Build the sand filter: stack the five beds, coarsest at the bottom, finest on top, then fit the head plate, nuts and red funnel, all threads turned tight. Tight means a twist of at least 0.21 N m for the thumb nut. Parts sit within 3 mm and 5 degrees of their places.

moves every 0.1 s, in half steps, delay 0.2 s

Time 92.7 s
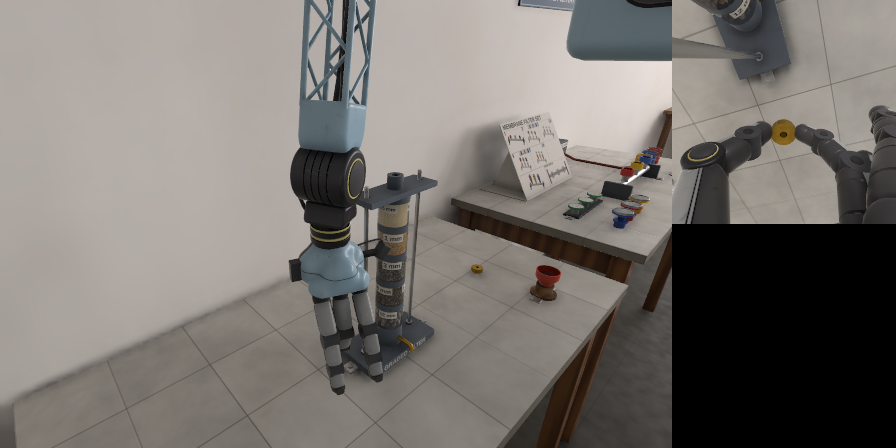C525 R499609377499600501535501406025t500474675i530603673m500522678r470603673e516426388

R495414492e434412396
R497426494e427430388
R494424496e430436380
R496418496e438436376
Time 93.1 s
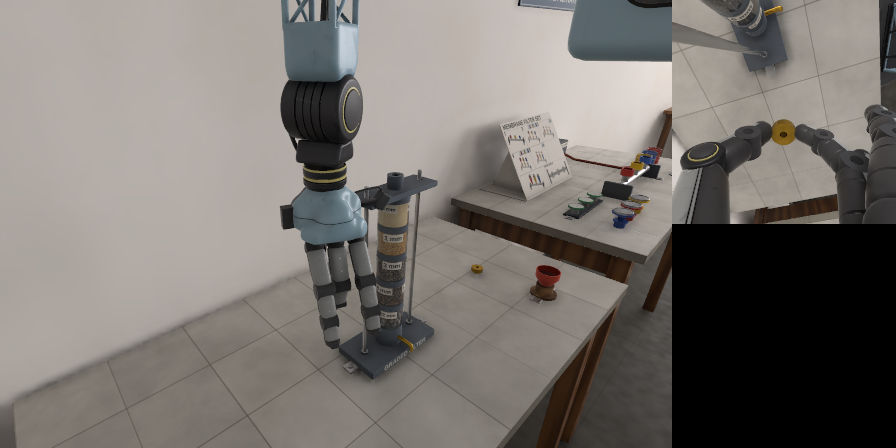C525 R497585376499600500535500406024t500474675i530600675m500522678r470600675e507402371

R500414496e455438384
R506402502500496498500e475432392
R513390511500492498500e496426399
R526384524500488498500
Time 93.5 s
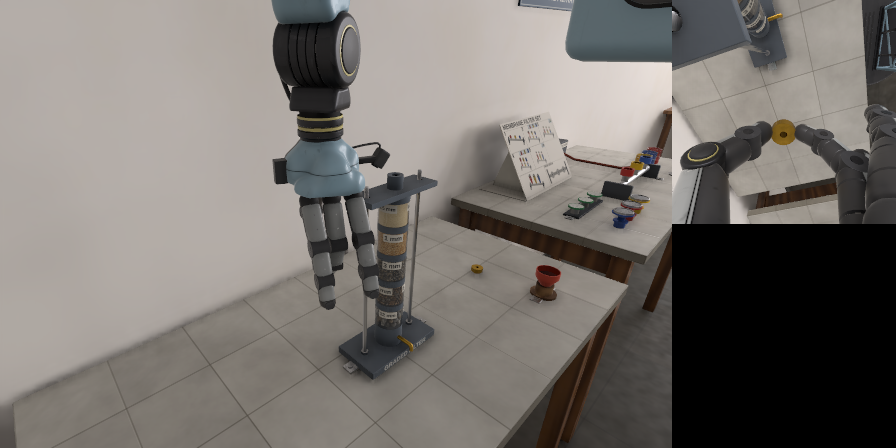C525 R497568375499600500535501406024t500474675i530600675m500522678r470600675e497388348

R541390540500484498500
R559408559500478498500
R574430574500474498500
R585452585500470498500
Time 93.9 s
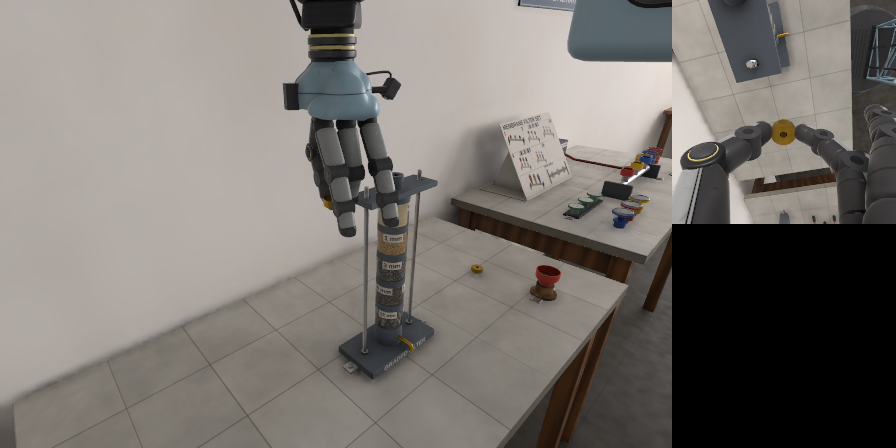C525 R502545381499600500544501410024t500474675i530599675m500522678r470600675e500373332

R589470592500468500500
R591482592500468500500
R593488592500468498500
R585492583500470498500
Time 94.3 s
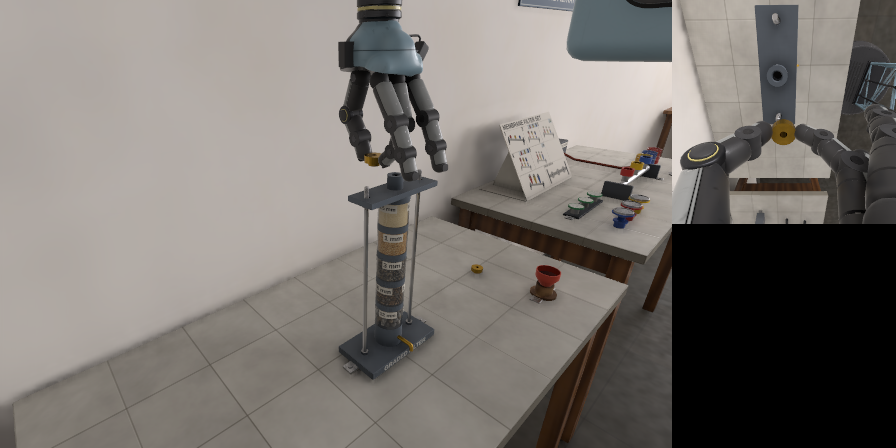C525 R519536398499600500562501422024t500474675i530599675m500522678r470600675e512366338

R574496572500474500500
R557498557500480500500
R541498542502486500500
R522500522
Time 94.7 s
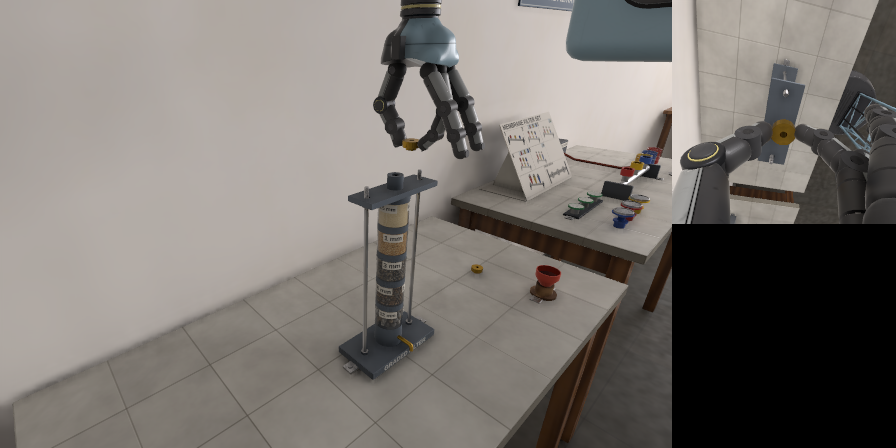C525 R534535413500600500575500434024t500474675i530599675m500522678r470600675e522368352

R507500509
R502500502500500498500
hold
hold
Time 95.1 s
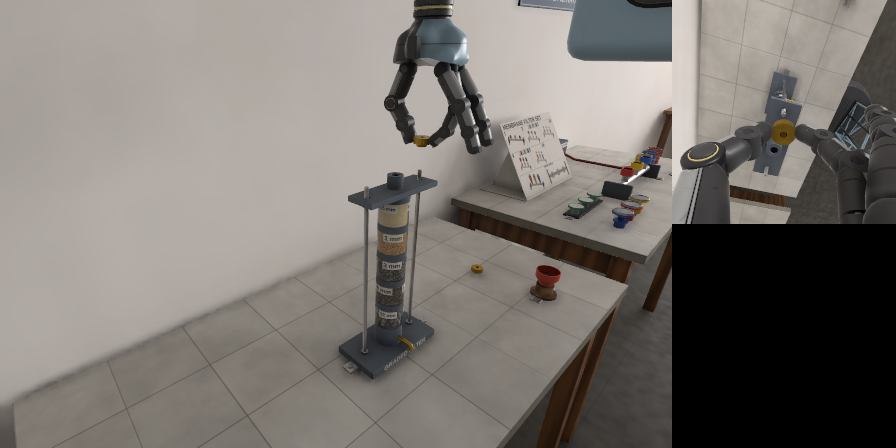C525 R540535419500600500579500439024t500474675i530599675m500522678r470600675e526369356

R500502498
R500522498498500500500e504512518
R500542500496500500500
R500550502
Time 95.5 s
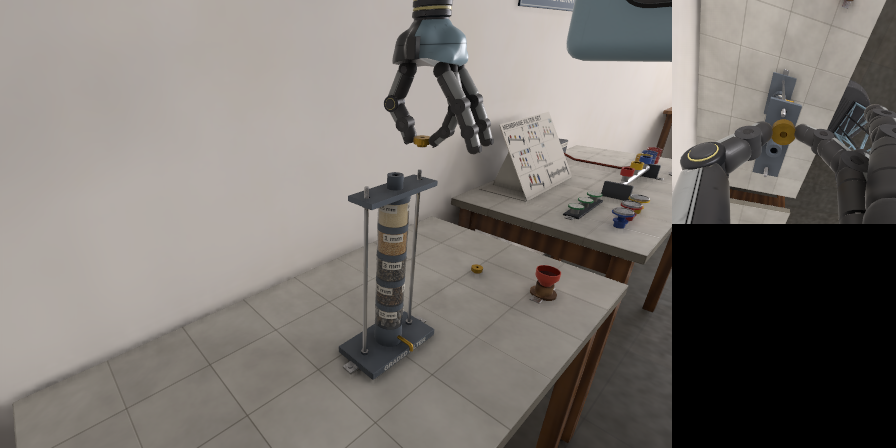C525 R540535418500600500580500439024t500474675i530599675m500522678r470600675e525369356

R498542502
R500524498
R500506498500500500500
hold
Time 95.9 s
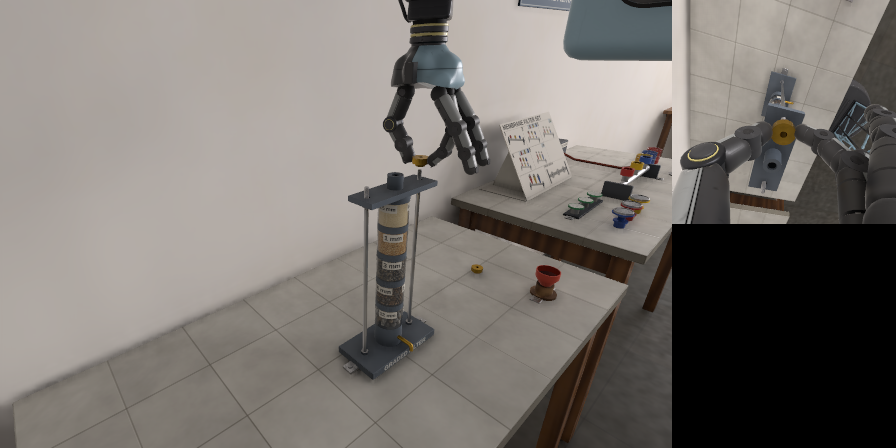C525 R540544419501600498580498439024t500474675i530599675m500522678r470600675e525375362

hold
hold
R500504500
R500508500
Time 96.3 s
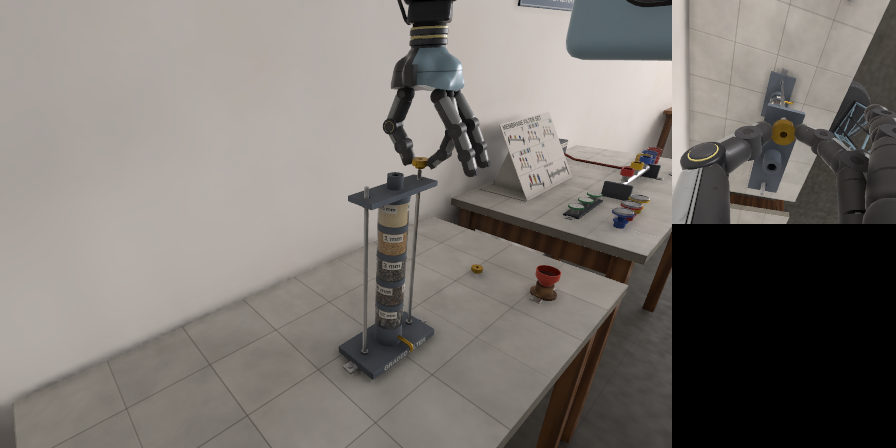C525 R540545418501600498580498439024t500474675i530599675m500522678r470600675e525375363

R500510500
R500510500
R500508498
R500508498
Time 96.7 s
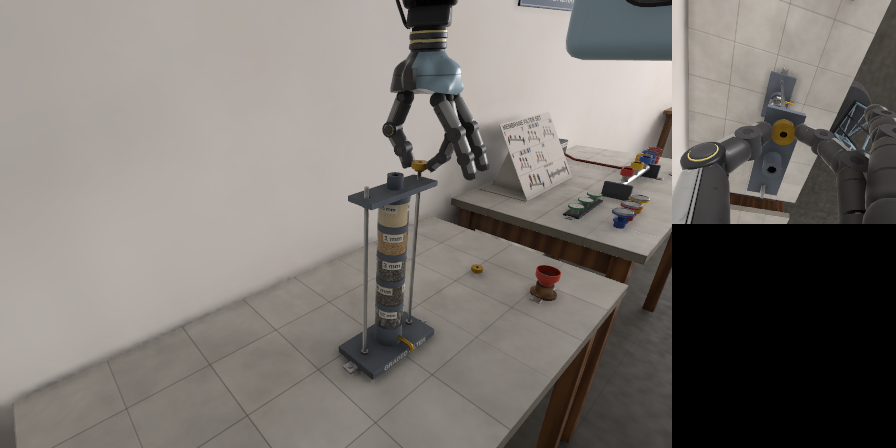C525 R540546418501600498580498439024t500474675i530599675m500522678r470600675e525376364

R502508500
R502510500
R500510500
R500508498
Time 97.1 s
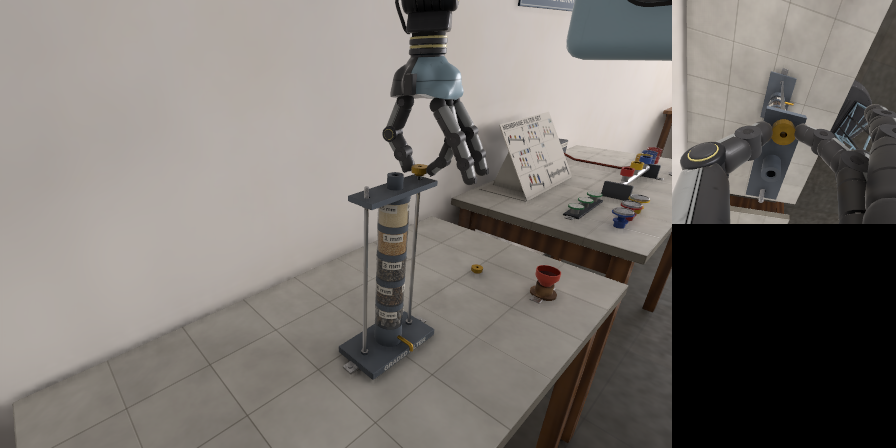C525 R540548418501600498580498439024t500474675i530599675m500522678r470600675e525377365

R500504498
R500498500
hold
hold
hold
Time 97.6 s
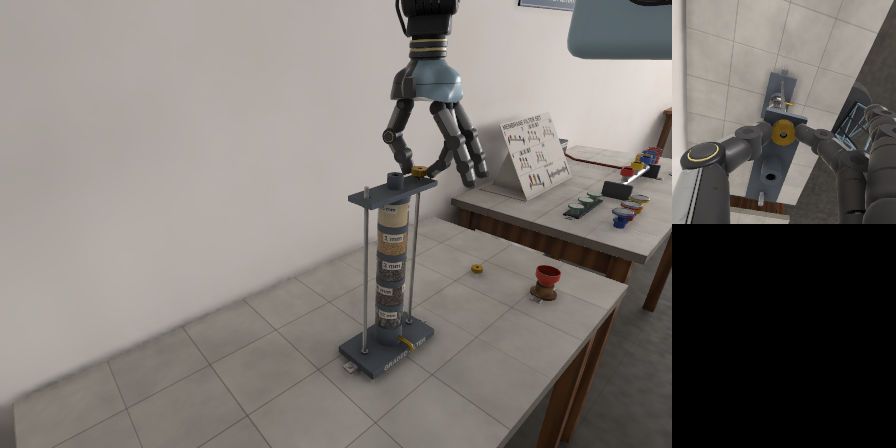C525 R540549418501600498580498439024t500475675i530599675m500522678r470600675e525378366

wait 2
R500500498500544500500t500513496m500480492r500500499
R500500498500590500500t500514495m500478491
R498500498500610500500r500499500
R498500498500608500500r500496502
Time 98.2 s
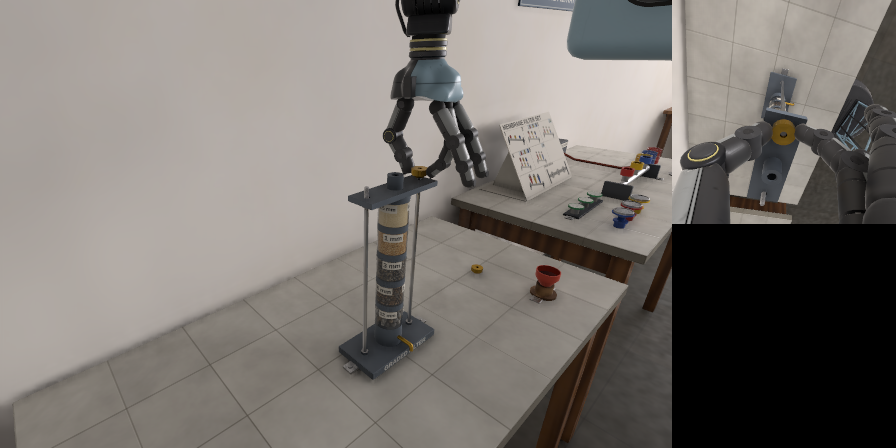C525 R540549418500600498573498432024t500475675i530599675m500522678r470599675e523379365

R498500500500604500500
R498500500500602500500e457522482
R496500500500600498500
R498500500500598498500
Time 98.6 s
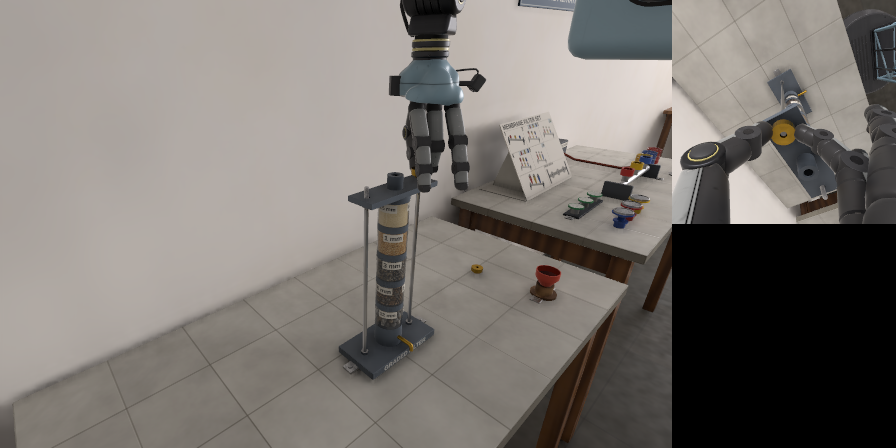C525 R540549418499600498514498401024t500475675i530599675m500522678r470597675e513383361

R496500502500596500500
R498500502502596500500
R498500502502594500500
R498500502500592500500
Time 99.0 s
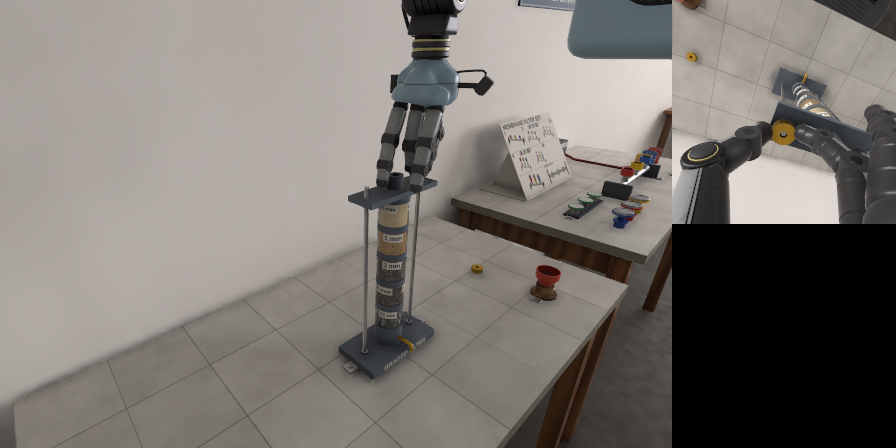C525 R540549418499600499446498416024t500475675i530599675m500522678r470595676e505388358

R498500504500590500500e475520488
R498500504500590500500
R498500504500588500500
R498500504500588500500
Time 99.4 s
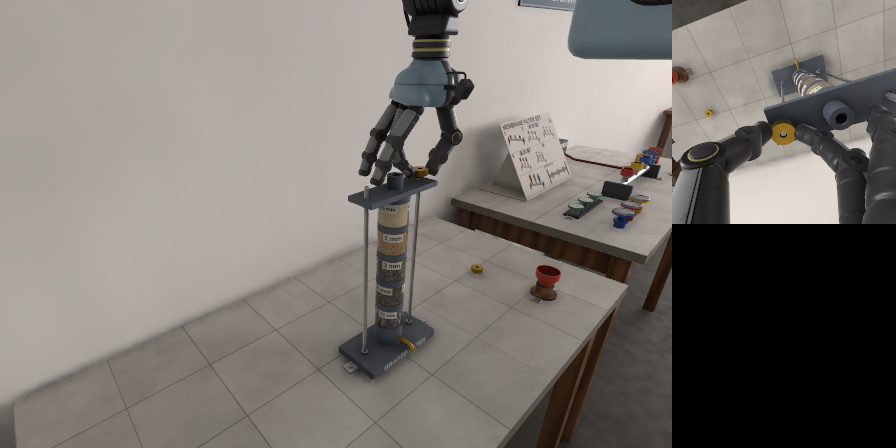C525 R540549418498600500403498474024t500475675i530599675m500522678r470595676e498393354

R498500504502588500500
R500500504502588500500
R500500504500588500500
R500500504500586500500
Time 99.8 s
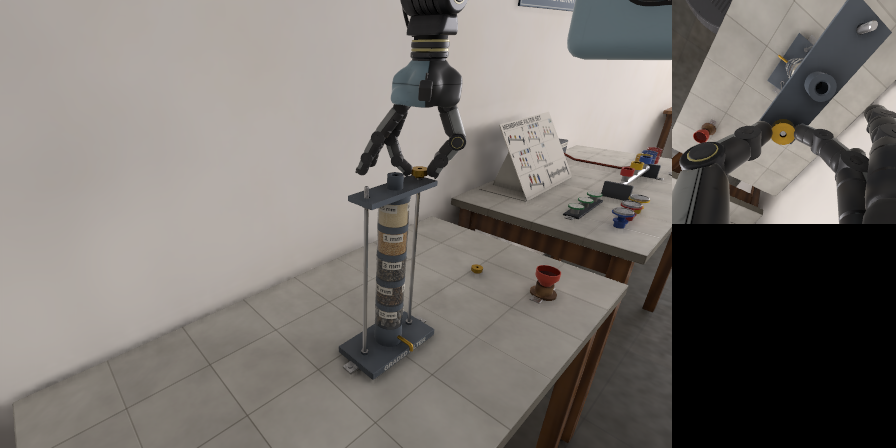C525 R539549418499600501407498536024t500474675i530599675m500521677r470595676e493397351

R500500504500586500500
R502498502500586500500
R502500502500586500500
R502500502500586500500
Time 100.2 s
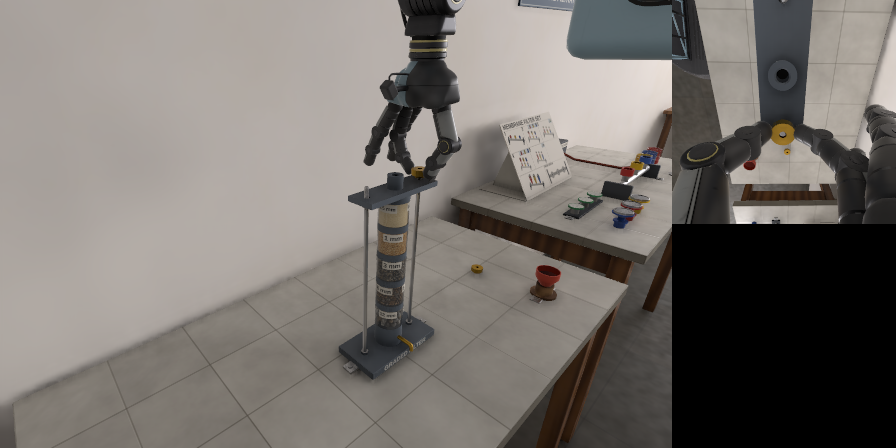C525 R539549418500600502445498584024t500474675i530599675m500521677r470595676e488402348

R502498502500586500500
R502500502500572500500
R502500500500542498500
hold
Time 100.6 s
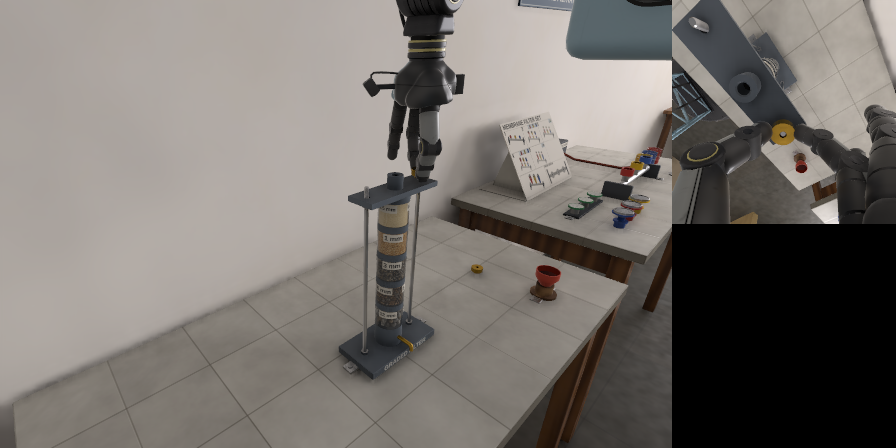C525 R539549418501600501503499600024t500474675i530599675m500521677r470595676e484406346

hold
hold
Rt500509498m500487496
R502500500500498500500t500502500m500498500
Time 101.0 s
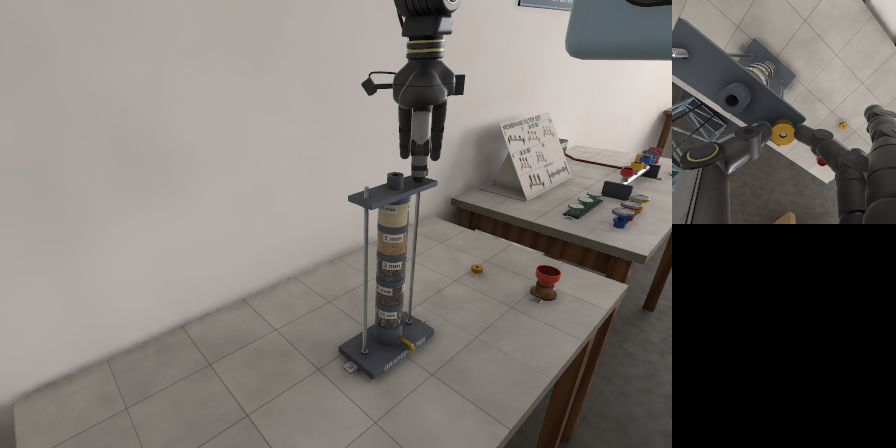C525 R539549419502600501522498598024t500474675i530599675m500521677r470595676e483408346

R502500500500496500500t500499500m500501500
R502500500500492502500
R502498500498464502500t500499499m500500499
R502494500498436502500m500501500
R500492500498418502500t500496500m500504500
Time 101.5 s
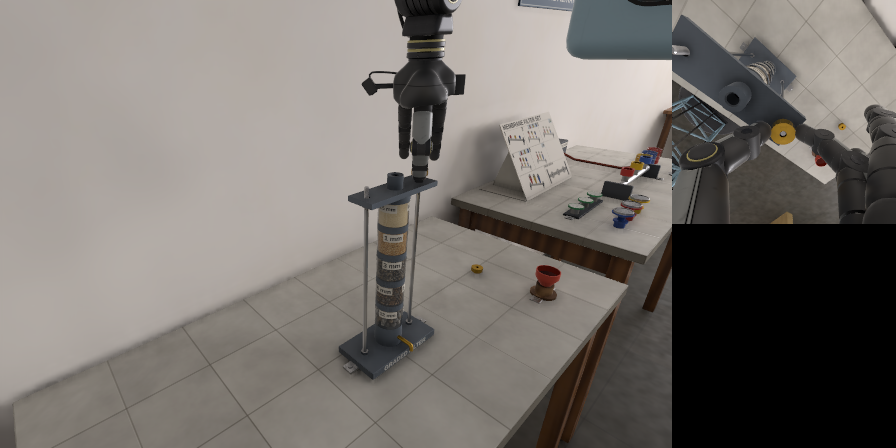C525 R540549418502600501519499598027t500473676i530599675m500523678r470595676e483407346

R500492500498412502500t500495500m500504500
R500494500498410500500t500496500
R500496500500412500500t500498500i500511493m500503500r500513493
R500498500500412500500i500518488r500517491
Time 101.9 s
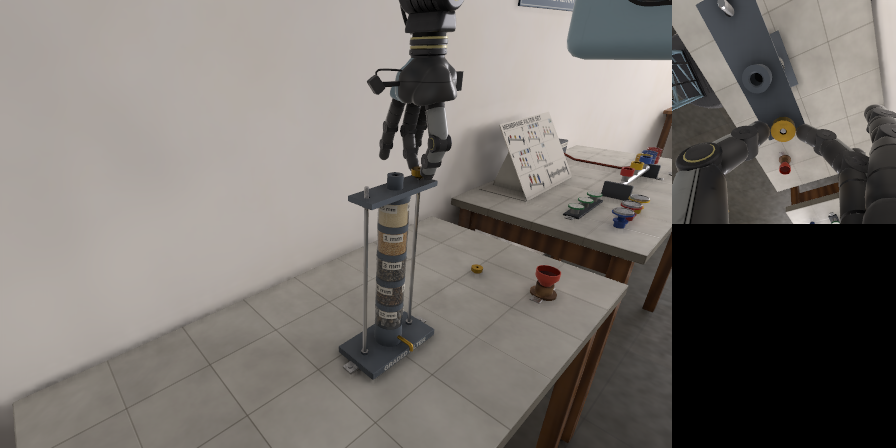C525 R540548418500600500467500595033t500470675i530599675m500526678r470595676e487402348

R500498500500412500500i500519487m500502500r500519489
R502500500500410500500i500515489r500514490
R500500500500412500500i500510492r500508494
R502500500500412500500r500505496
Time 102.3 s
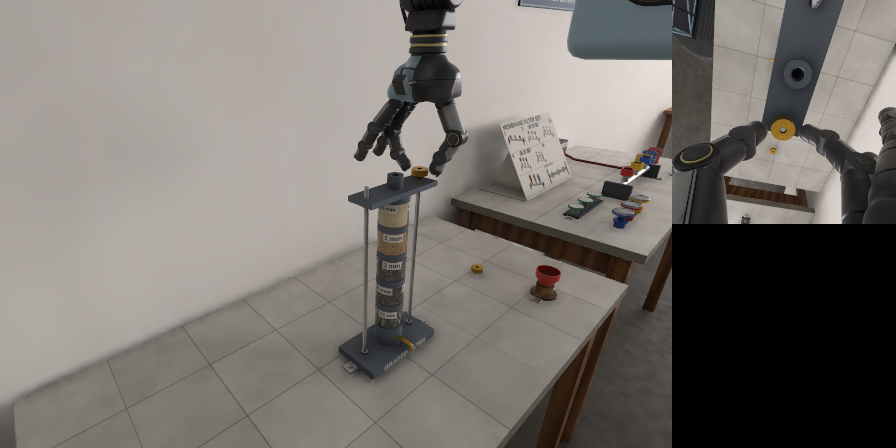C525 R540547419500600500418500557037t500468675i530614665m500529678r470611668e492397350

R500500500500410500500r500506495
R500498500500408500500r500505496
R500500498500408500500i500501499r500505496
R500500498500408500500r500505496
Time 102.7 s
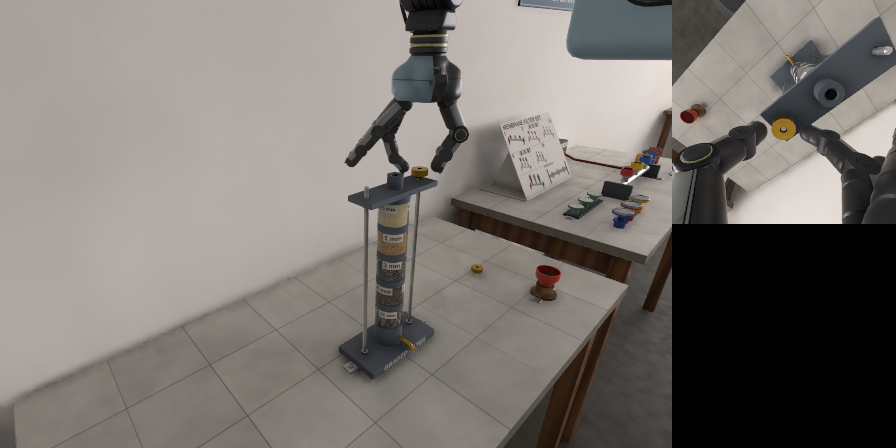C525 R540548418500600500400500497038t500468675i530623658m500529678r470619662e498392353

R502500500500408500500r500504496
R502498502500406500500
R502500500500406500500r500502498
R500500500500404500500r500505496
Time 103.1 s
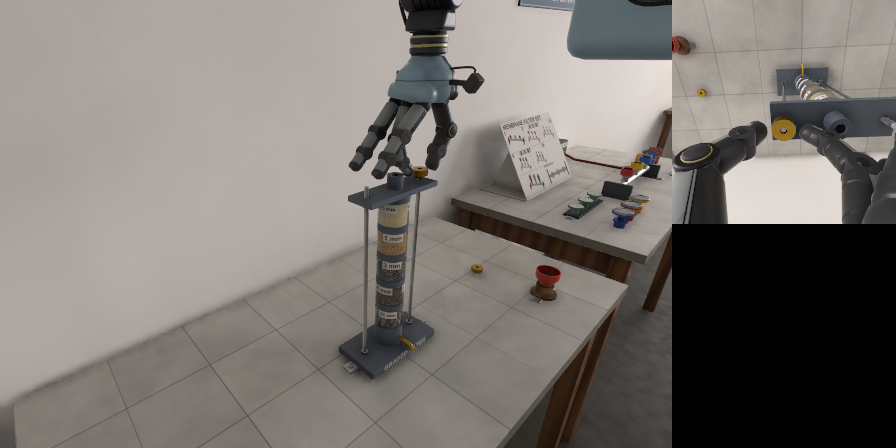C525 R540548418500600500423500437038t500468675i530624657m500529678r470623659e504387356

R500500500500402500500
R500500500500400500500r500503497
R502498500500398500500
R502498500500398500500e556476521
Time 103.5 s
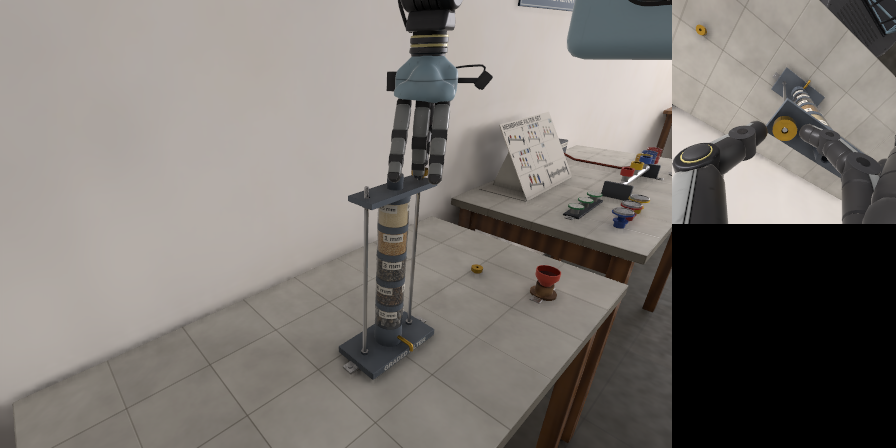C525 R540548418500600500481500402038t500468675i530624657m500529678r470624657e513382360

R502500500500394500500
R502500500500390500500
R500500500500386500500
R500500500498382500500
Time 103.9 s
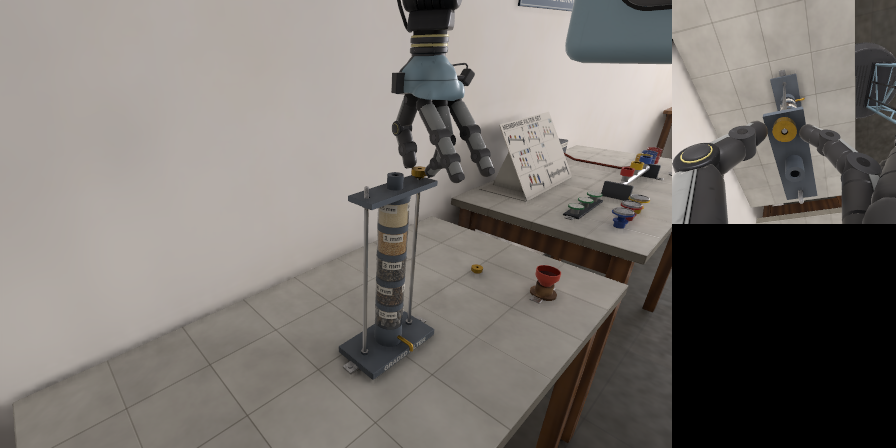C525 R540547418500600500543500410038t500468675i530624657m500529678r470625657e523377364

R500500500498380500500e562486525
R502498500500382500500
R502498502500392502500
R500500500500404500500
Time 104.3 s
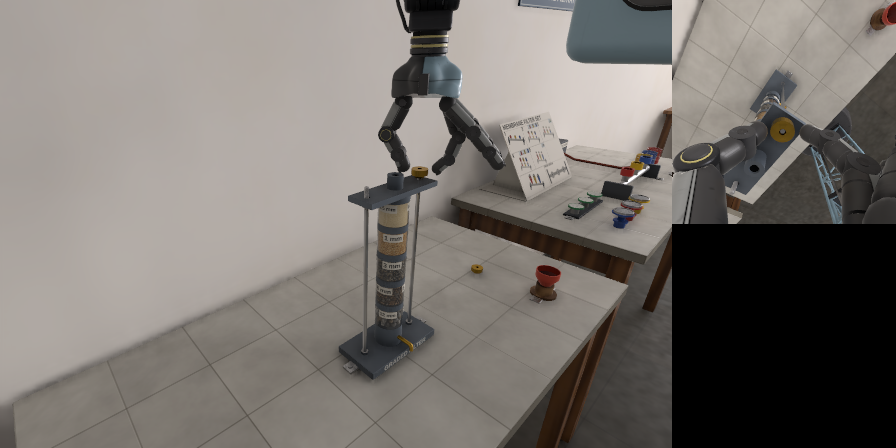C525 R540548418501600500598499481038t500468675i530624657m500529678r470625657e535374368

R498502500500412500500
R498506498500414500500
R502512500498416500500
R502514500498424500500
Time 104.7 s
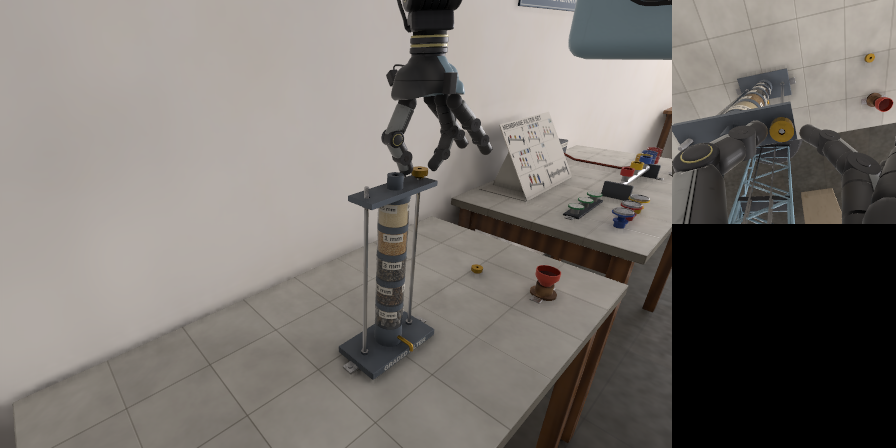C525 R540548419500600500586499551038t500468675i530624657m500529678r470625657e544372371

R500510500500452500500
hold
hold
hold
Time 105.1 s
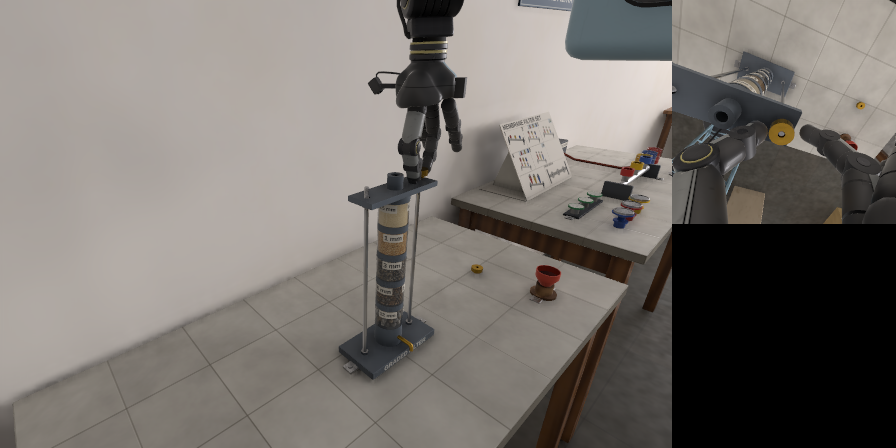C525 R540550419500600500551500586038t500468675i530624657m500529678r470625657e545374373

Rt500501500m500498500
R498500500500502500500t500504500m500496500e490502497
R500498500500504500500e484502495
Rm500496500e484502495
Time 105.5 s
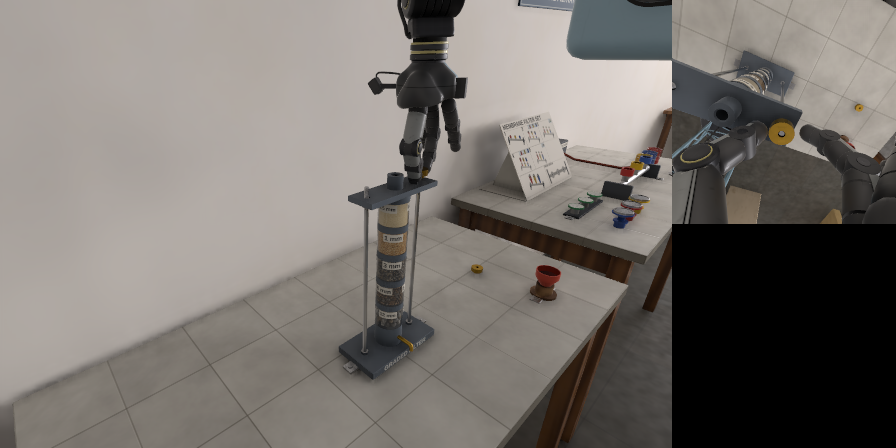C525 R540550419500600500550500587038t500468675i530624657m500529678r470625657e545374373

R500500500500502500500t500504500m500496500
R500500500500508500500t500499500m500496500e484504495
R502500500500534500500m500496500e469506489
R500500500500564500500m500496500
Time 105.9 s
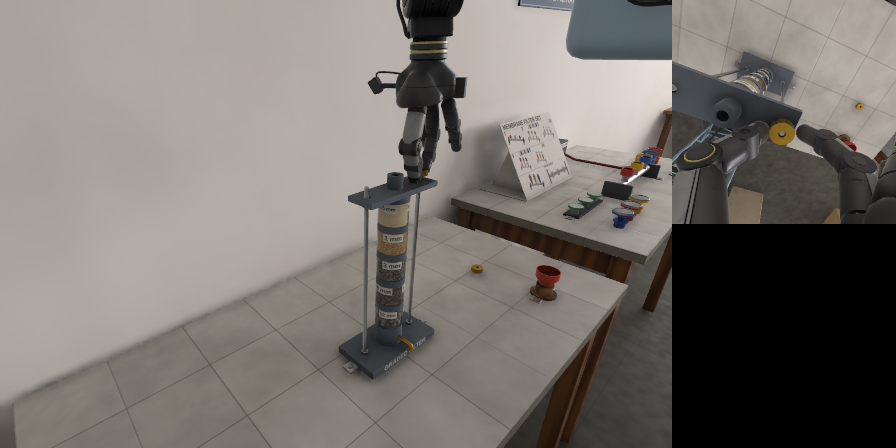C525 R540550418500600500552500586030t500471675i530624657m500524678r470625657e543374372

R500500500500586500500m500496500
R500500498500602500500t500502500m500497499
R502500498500612500500t500507498i500496504m500489496r500495504
R500500496500616500500t500513497i500493506m500482493r500493506
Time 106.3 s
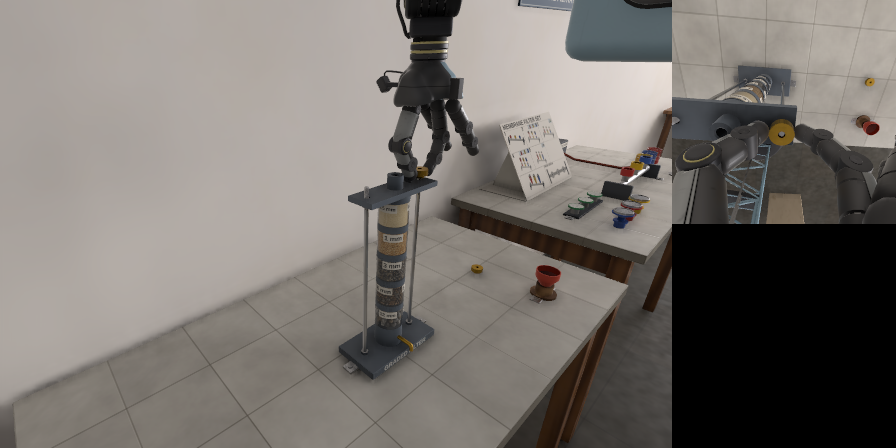C525 R540550419500600500575500566029t500470676i530624657m500522678r470625657e536375370

R498500498500614500500t500514495i500493506m500479491r500493506
R500498498500610500500t500514496i500492506r500492506
R500498498500606498500i500492506m500479491r500492506
R498498498500602498500i500492506r500492506
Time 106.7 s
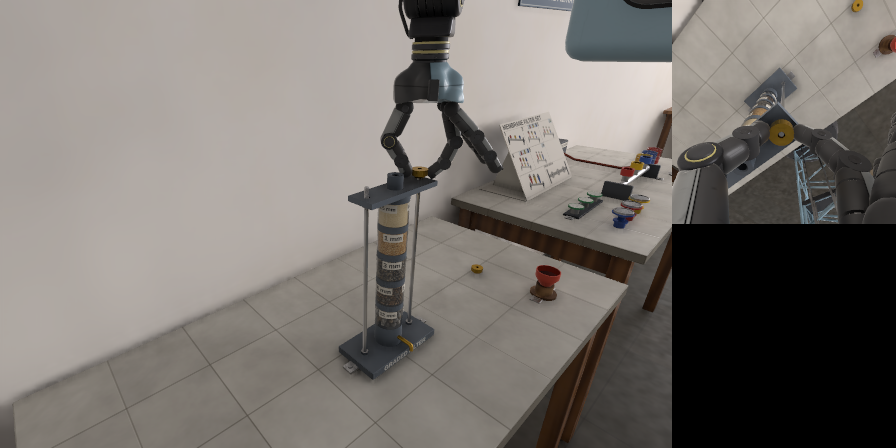C525 R540550418500600500600500493024t500472675i530620661m500520678r470620661e524378366

R498498500500600500500i500492505r500492505
R500498500500598500500i500492505r500492505
R500498500500598500500i500492505r500492505
R498498500500596498500i500492505r500492505
